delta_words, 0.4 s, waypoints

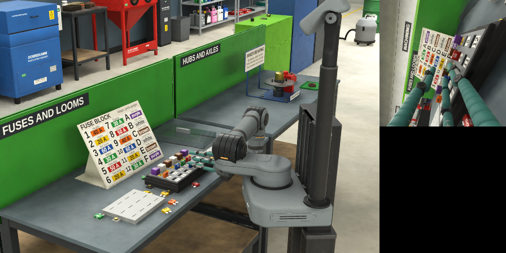R 14 968 2202, -86 4 51, 46 50 74, 39. Base. Camera 1875, 0 35 94, 100 0 0

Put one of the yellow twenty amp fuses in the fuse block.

R left 36 up 20 near 87 tipnear 16 cw 9 tipright 13 close 39 B500500500
